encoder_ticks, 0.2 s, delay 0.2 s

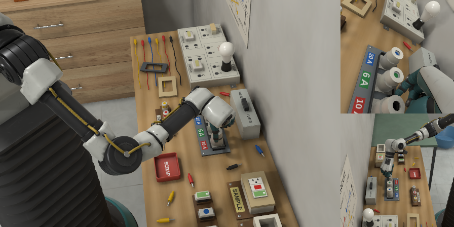R joints 5 46 88 66 -62 -35, 442 -449 63, -1 -1 -100, 87 49 -1, 28, tips 15 17 124, 15 76 125, 6 44 72, -10 41 63, -22 40 57. Torso joints 423. Base. Camera -320 -1013 1093, 50 51 -70, 66 -74 -7
2100,2573,3048,2797,1344,1646,28,15,17,124,15,76,125,6,44,72,-10,41,63,-22,40,57,423,0,0,2048

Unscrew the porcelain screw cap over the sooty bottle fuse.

2021,2488,3159,2373,1389,2239,28,15,17,124,16,76,125,6,44,74,-10,41,66,-22,40,58,423,0,0,2048
